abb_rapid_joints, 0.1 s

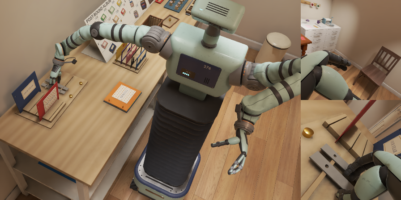R joints -3 81 -68 40 16 57 49, 170 -735 27, 5 1 -100, 100 0 5, 26, tips 12 20 104, 20 59 105, 5 59 106. L joints -20 145 32 126 -145 48 -8, 497 205 498, 68 -58 -44, -61 -78 9, 81, tips 13 10 103, 18 -89 104, 3 -89 105. Torso joints 342. Base. Camera 1059 99 1322, -62 -18 -76, -41 90 11
T_ROB_R: MoveAbsJ [-2.8,81.3,-67.8,40.0,16.0,56.7,48.9], vmax, fine, tool0;
T_ROB_R: g_MoveTo 26.3;
T_ROB_R: Set_thumb [12.5,19.7,104.4];
T_ROB_R: Set_index [20.4,58.5,105.4];
T_ROB_R: Set_middle [5.3,58.6,105.5];
T_ROB_L: MoveAbsJ [-20.2,144.9,32.3,126.2,-144.7,47.7,-7.5], vmax, fine, tool0;
T_ROB_L: g_MoveTo 80.6;
T_ROB_L: Set_thumb [12.7,10.3,103.3];
T_ROB_L: Set_index [17.8,-89.0,104.3];
T_ROB_L: Set_middle [3.4,-89.5,105.3];
Set_torso [341.6];
Set_base [0.0,0.0,0.0];

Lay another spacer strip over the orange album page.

T_ROB_R: MoveAbsJ [-2.5,80.7,-67.9,39.4,15.8,56.6,48.9], vmax, fine, tool0;
T_ROB_R: g_MoveTo 27.0;
T_ROB_R: Set_thumb [12.7,19.8,104.5];
T_ROB_R: Set_index [20.3,58.6,105.4];
T_ROB_R: Set_middle [5.2,58.8,105.6];
